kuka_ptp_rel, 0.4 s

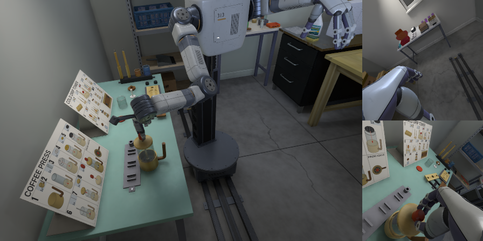R joints 48 2 65 85 -83 -115 96, 338 -559 194, 0 -1 -100, -100 2 0, 19, tips 14 27 124, 23 63 125, 6 60 124, -10 43 56, -22 42 51. L joints 105 12 -74 80 66 -97 63, 609 -12 545, 0 0 -100, -100 0 0, 96, tips 15 12 123, 21 -106 124, 4 -106 125, -13 -107 122, -28 -104 102. Torso joints 778. Base. Camera 1015 -647 776, -72 29 -63, 43 90 -8

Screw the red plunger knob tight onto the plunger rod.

R: PTP_REL {A1 0.66, A2 -3.95, A3 0.76, A4 5.64, A5 -2.82, A6 7.31, A7 -11.22}
R: GRIP(31.9)
R: SET_thumb({thumb_x -2.9, thumb_y -25.8, thumb_z 5.1})
R: SET_index({index_x 0.4, index_y 17.2, index_z 3.0})
R: SET_middle({middle_x 0.0, middle_y 16.1, middle_z 3.2})
R: SET_ring({ring_x 0.1, ring_y -1.2, ring_z 1.1})
R: SET_little({little_x -0.4, little_y 0.0, little_z 1.1})
L: PTP_REL {A1 -0.01, A2 0.42, A3 0.12, A4 0.57, A5 0.07, A6 -0.09, A7 0.15}
